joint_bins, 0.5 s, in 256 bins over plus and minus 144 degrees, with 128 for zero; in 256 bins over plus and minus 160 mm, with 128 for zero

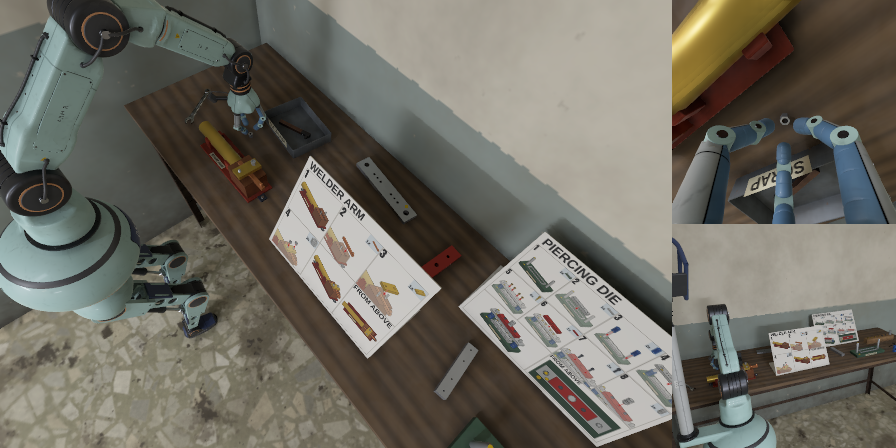R joints -8 33 92 -2 47 -18, 516 75 50, -1 0 -100, 89 47 -1, 26, tips 0 -21 146, 19 10 146, -19 11 147. Torso joints 262. Base. Camera 213 -737 930, 32 36 -88, 81 -59 6

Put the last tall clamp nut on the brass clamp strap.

128 131 128 128 125 126 48 128 128 128 128 128 128 128 128 128 128 128 128 128
